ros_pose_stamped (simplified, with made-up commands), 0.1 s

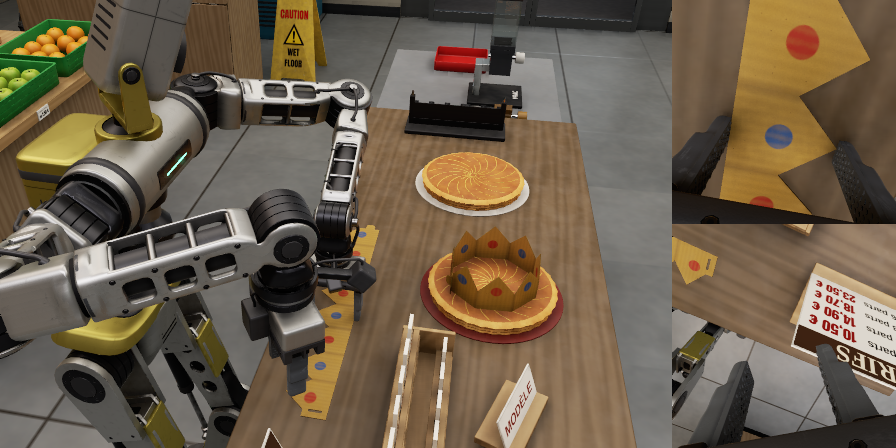R 397 -333 302, -5 7 -100, 61 -78 -9, 50. L 347 89 12, 0 0 -100, -100 -3 0, 79. Base. Camera 591 -869 892, -20 80 -57, 97 24 -1
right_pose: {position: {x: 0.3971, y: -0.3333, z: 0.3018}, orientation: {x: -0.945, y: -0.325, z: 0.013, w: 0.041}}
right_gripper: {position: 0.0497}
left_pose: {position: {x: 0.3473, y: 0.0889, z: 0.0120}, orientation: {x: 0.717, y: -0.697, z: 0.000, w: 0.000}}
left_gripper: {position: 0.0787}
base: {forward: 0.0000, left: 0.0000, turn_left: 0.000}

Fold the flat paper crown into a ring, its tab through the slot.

right_pose: {position: {x: 0.3977, y: -0.3333, z: 0.3015}, orientation: {x: -0.945, y: -0.325, z: 0.013, w: 0.041}}
left_pose: {position: {x: 0.3474, y: 0.0889, z: 0.0095}, orientation: {x: 0.718, y: -0.696, z: 0.001, w: 0.001}}
left_gripper: {position: 0.0707}
